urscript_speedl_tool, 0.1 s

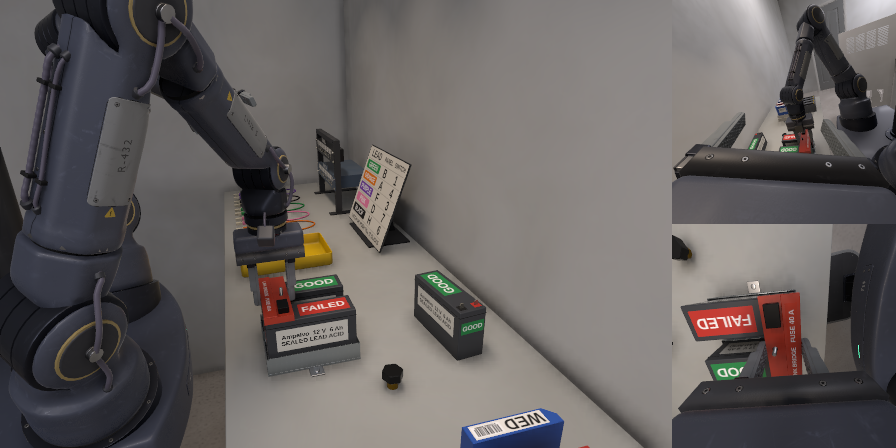R -123 372 659, 0 100 0, -97 0 -23, 48. L -230 93 911, 45 7 -89, -83 39 -39, 110. Camera 484, -1 35 94, 100 4 0

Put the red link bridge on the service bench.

speedl(in_tool([-0.001, -0.003, -0.055, 0.00, 0.00, 0.00]), a=5) # right
rq_move(175) # right
speedl(in_tool([0.000, 0.000, 0.000, 0.00, 0.00, 0.00]), a=5) # left
rq_move(0) # left
